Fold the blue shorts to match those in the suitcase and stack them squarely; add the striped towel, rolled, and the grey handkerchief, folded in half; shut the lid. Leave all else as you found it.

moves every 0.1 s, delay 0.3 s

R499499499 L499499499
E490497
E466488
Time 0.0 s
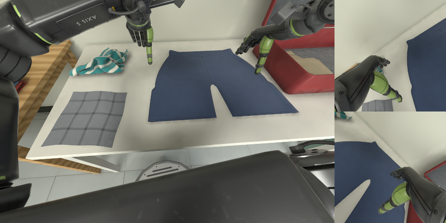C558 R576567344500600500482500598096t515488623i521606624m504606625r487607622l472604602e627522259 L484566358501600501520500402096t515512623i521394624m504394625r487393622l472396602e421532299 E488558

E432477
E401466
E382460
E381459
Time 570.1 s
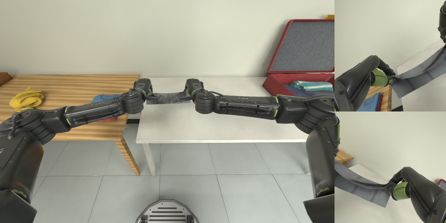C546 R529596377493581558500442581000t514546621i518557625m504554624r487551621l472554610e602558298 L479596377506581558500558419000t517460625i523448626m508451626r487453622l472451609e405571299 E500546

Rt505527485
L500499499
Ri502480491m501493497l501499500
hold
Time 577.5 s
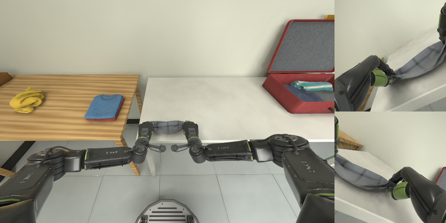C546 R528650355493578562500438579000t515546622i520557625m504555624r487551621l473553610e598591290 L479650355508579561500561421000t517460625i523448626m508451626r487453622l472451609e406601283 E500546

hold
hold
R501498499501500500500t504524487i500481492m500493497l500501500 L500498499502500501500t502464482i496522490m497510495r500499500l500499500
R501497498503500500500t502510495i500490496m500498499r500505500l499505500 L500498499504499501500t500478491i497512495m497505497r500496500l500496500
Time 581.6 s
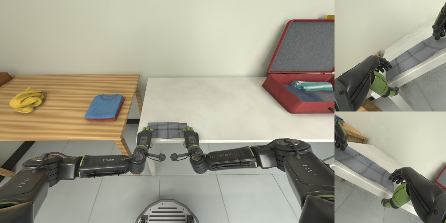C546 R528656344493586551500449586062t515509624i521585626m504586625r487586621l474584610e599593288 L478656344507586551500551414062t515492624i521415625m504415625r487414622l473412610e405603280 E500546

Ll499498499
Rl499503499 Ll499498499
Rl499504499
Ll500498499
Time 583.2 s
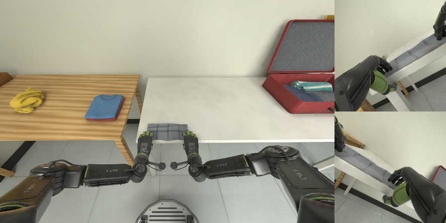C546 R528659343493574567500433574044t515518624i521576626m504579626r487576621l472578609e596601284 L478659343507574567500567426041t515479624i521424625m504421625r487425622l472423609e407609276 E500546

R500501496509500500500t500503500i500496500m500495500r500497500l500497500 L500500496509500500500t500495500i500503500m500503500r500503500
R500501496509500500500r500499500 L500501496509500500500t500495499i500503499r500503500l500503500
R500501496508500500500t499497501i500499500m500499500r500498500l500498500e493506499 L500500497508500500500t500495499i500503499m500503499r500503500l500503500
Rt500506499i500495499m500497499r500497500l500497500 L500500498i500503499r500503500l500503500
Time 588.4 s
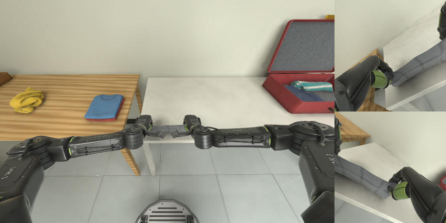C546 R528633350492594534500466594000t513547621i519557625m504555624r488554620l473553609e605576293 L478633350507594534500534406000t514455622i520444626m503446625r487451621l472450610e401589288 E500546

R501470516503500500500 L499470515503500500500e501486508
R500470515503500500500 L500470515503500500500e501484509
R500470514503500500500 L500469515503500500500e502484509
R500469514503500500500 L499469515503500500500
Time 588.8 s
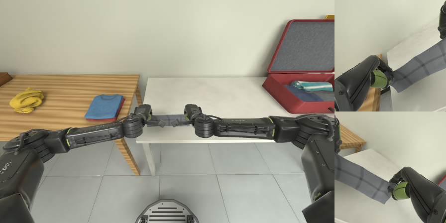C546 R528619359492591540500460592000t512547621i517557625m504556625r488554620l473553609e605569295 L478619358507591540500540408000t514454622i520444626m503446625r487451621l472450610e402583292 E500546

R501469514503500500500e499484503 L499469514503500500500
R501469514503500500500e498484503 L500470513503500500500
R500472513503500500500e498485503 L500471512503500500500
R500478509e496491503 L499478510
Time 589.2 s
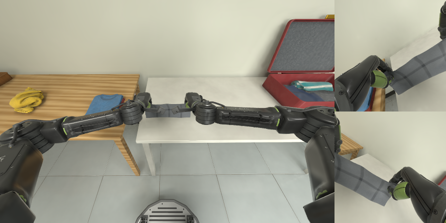C546 R528606365492590543500456590000t512547621i517557625m504556625r488554620l473553609e604562296 L478606366507590544500544410000t514454622i520444626m503446625r487451621l472450610e402576296 E500546

R500486505501500500500e497496502 L499486506501500500500
R500492502e499496501 L500491502
R501498499501500500500e500499500
hold
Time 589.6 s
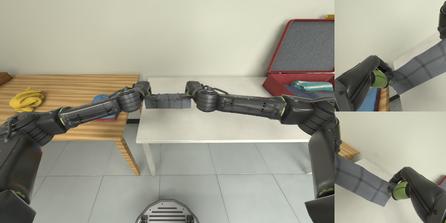C546 R528596371492588546500454589000t512547621i517557625m504556625r488554620l473553609e604558297 L478596371507588546500546411000t514454622i520444626m503446625r487451621l472450610e404572298 E500546

hold
L499500499
hold
hold
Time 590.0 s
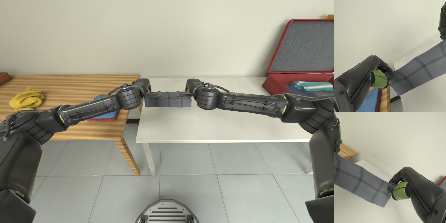C546 R528595371492588547500453588000t512547621i517557625m504556625r488554620l473553609e604557297 L478594371507588547500547412000t514454622i520444626m503446625r487451621l472450610e404572298 E500546

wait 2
B501497500
B502493500
B502489500
B503486500
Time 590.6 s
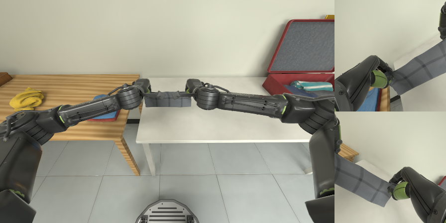C546 R528595371492588547500453588000t512547621i517557625m504556625r488554620l473553609e604557297 L478595371507588547500547412000t514454622i520444626m503446625r487451621l472450610e404572298 E500546

B505481500
B506477500
B507474500
B508470500
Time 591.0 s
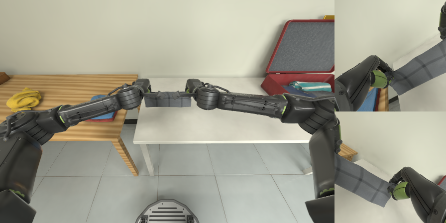C546 R528595371492588547500453588000t512547621i517557625m504556625r488554620l473553609e604557297 L478595371507588547500547412000t514454622i520444626m503446625r487451621l472450610e404572298 E500546

B508466501
B509462501
B510459500
L501499499 B511456500
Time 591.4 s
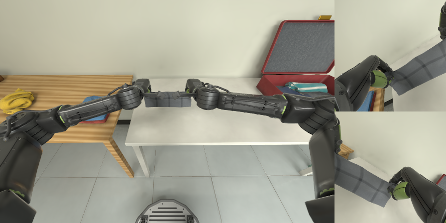C546 R528595371493588547500453588000t512547621i517557625m504556625r488554620l473553609e603557296 L478595371507588547500547412000t514454622i520444626m503446625r487451621l472450610e402572297 E500546

B512453500
B513450500
B513447500
B514445501
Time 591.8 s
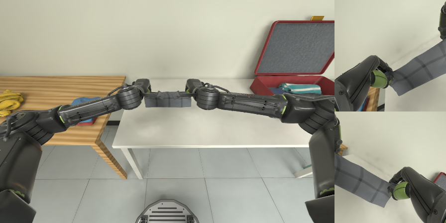C546 R528595371492588547500453588000t512547621i517557625m504556625r488554620l473553609e604557297 L478595371507588547500547412000t514454622i520444626m503446625r487451621l472450610e404572298 E500546

B514442501
B515439500
B515438500
B516437500
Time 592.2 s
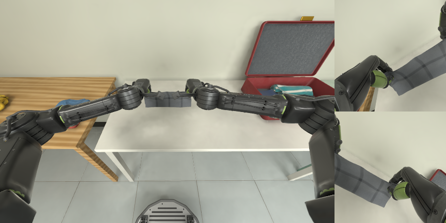C546 R528595371492588547500453588000t512547621i517557625m504556625r488554620l473553609e604557297 L478595371507588547500547412000t514454622i520444626m503446625r487451621l472450610e404572298 E500546

B517435501
B517433501
B517432501
B517431500
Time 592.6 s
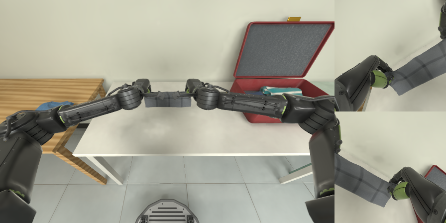C546 R528595371492588547500453588000t512547621i517557625m504556625r488554620l473553609e600557296 L478595371507588547500547412000t514454622i520444626m503446625r487451621l472450610e400572297 E500546

B517430500
B517430500
B518430501
B518430501
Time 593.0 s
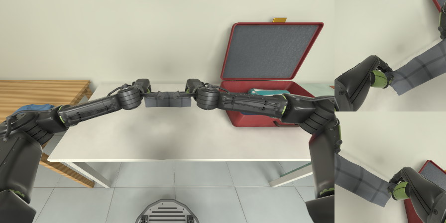C546 R528595371492588547500453588000t512547621i517557625m504556625r488554620l473553609e604557297 L478595371507588547500547412000t514454622i520444626m503446625r487451621l472450610e404572298 E500546

R500499500 B518430501
B517430500
B517432500
B517432500
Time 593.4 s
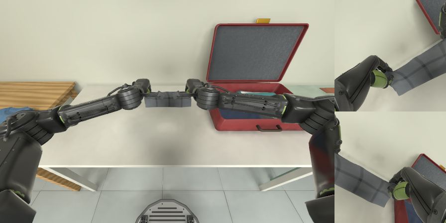C546 R528595371492588547500453588000t512547621i517557625m504556625r488554620l473553609e604557297 L478595371507588547500547412000t514454622i520444626m503446625r487451621l472450610e404572298 E500546

B517433501
B516435501
B516437500
B515439500
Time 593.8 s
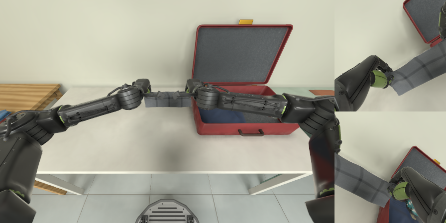C546 R528595371492588547500453588000t512547621i517557625m504556625r488554620l473553609e600557296 L478595371507588547500547412000t514454622i520444626m503446625r487451621l472450610e400572297 E500546

B514441500
B514443501
B514446501
B513449500
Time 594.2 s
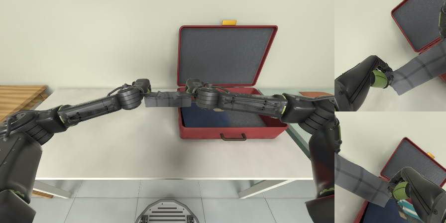C546 R528595371492588547500453588000t512547621i517557625m504556625r488554620l473553609e603557296 L478595371507588547500547412000t514454622i520444626m503446625r487451621l472450610e403572297 E500546

B512451500
B512454500
B511457501
B510461500
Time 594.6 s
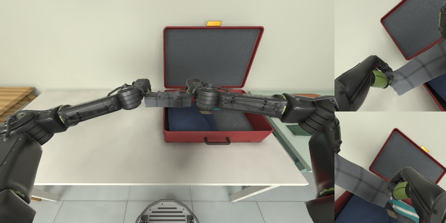C546 R528595371492588547500453588000t512547621i517557625m504556625r488554620l473553609e603557296 L478595371507588547500547412000t514454622i520444626m503446625r487451621l472450610e403572297 E500546

B509464500
B508468500
B507471501
B506475500
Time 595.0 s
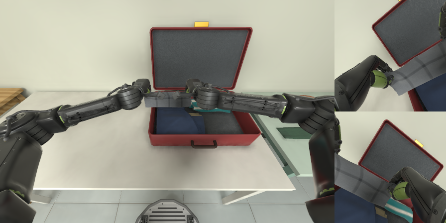C546 R528595371492588547500453588000t512547621i517557625m504556625r488554620l473553609e603557297 L478595371507588547500547412000t514454622i520444626m503446625r487451621l472450610e403572297 E500546

B505479500
B504483500
B503487500
B502491500
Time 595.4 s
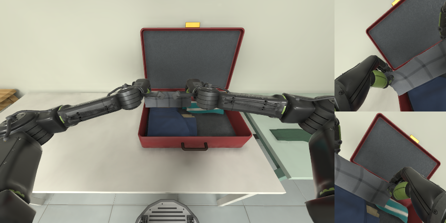C546 R528595371492588547500453588000t512547621i517557625m504556625r488554620l473553609e603557297 L478595371507588547500547412000t514454622i520444626m503446625r487451621l472450610e403572297 E500546

B501495500
hold
hold
R500502501 L500502501
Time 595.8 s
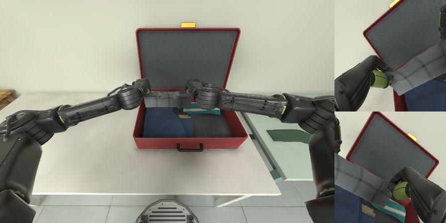C546 R528595371492588547500453588000t512547621i517557625m504556625r488554620l473553609e603557297 L478595371507588547500547412000t514454622i520444626m503446625r487451621l472450610e403572297 E500546

R502506504 L502506504
R503511506 L504511507
R504513507 L504513508
R504515507500501500500 L504514508
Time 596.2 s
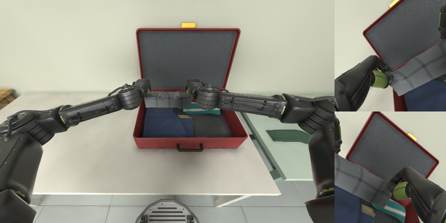C546 R529596372492588547500453588000t512547621i517557625m504556625r488554620l473553609e604558297 L479596372507588547500547412000t514454622i520444626m503446625r487451621l472450610e405572298 E500546

R503515507 L503515508
R503516506 L503516507500501500500
R502517505 L503516505
R502517504500501500500e496506502 L502517504
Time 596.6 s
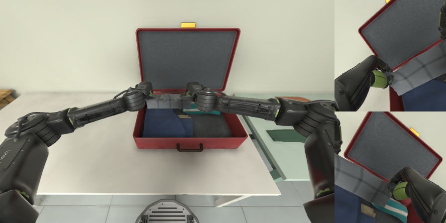C546 R530603376493588547501453588000t512547621i517557625m504556625r488554620l473553609e603562297 L480603376507588546500547412000t514454622i520444626m503446625r487451621l472450610e407576299 E500546

R501517503 L501517503
R500517502 L500517502e503507499
R500518501 L500517501e503506499
R500518501 L500518501e503508498
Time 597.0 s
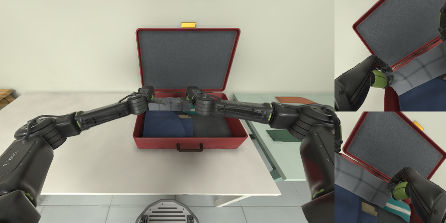C546 R531611378493588547501453588000t512547621i517557625m504556625r488554620l473553609e601565297 L481611379507588546499546411000t514454622i520444626m503446625r487451621l472450610e409580298 E500546

R500518500 L500519500e503509498
R500518499 L500518499
R500517497 L500517498
R500515494499500500500 L500515494
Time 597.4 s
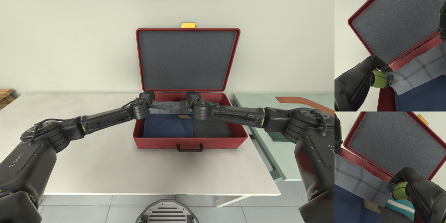C546 R531619379493588547501453588000t512547621i517557625m504556625r488554620l473553609e600570297 L481619379507588546499546411000t514454622i520444626m503446625r487451621l472450610e410583298 E500546

R500513489 L500513489499500500500
R500511485499500500500 L499511485
R500510484 L499510483499500500500
R500510484499500500500e502502498 L499510483498500500500
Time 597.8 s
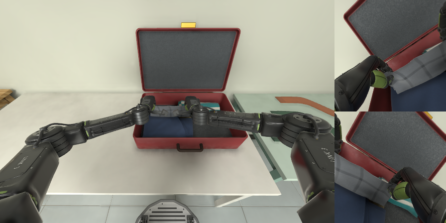C546 R531626377493589546501454589000t512547621i517557625m504556625r488554620l473553609e599573297 L481626378507588546499546411000t514454622i520444626m503446625r487451621l472450610e411586296 E500546

R500510484498500499500e502502498 L500510484498500500500
R500510485496500500500e502502498 L500511485496500500500
R500512485494500500500 L499511486495500500500
R500511485494500500500 L499511486494500500500e498499499
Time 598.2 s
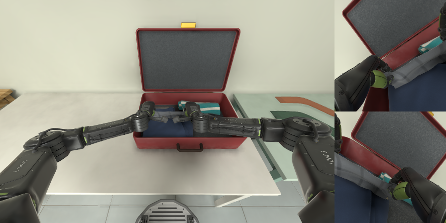C546 R531631371493589545501455589000t512547621i517557625m504556625r488554620l473553609e601576295 L481631371507590544499544410000t514454622i520444626m503446625r487451621l472450610e409589294 E500546

R500511485494500500500 L500511485494500500500e498499499
R500510485493500500500 L500510485493500500500
R500510485492500500500 L500511485492500500500
R500509485492500500500 L499510485492500500500
